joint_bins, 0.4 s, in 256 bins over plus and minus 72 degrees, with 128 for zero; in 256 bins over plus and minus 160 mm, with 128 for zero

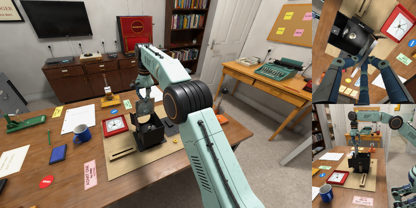R joints 3 36 41 4 94 -3, 597 -18 1034, -4 6 -100, 100 0 -4, 2, tips 0 -14 146, 4 4 146, -6 4 144. Torso joints 167. Base. Camera 58 172 1431, 72 -35 -60, -43 -90 0

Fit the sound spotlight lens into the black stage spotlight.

125 127 134 122 122 131 31 128 128 128 128 128 128 128 128 128 128 128 128 128
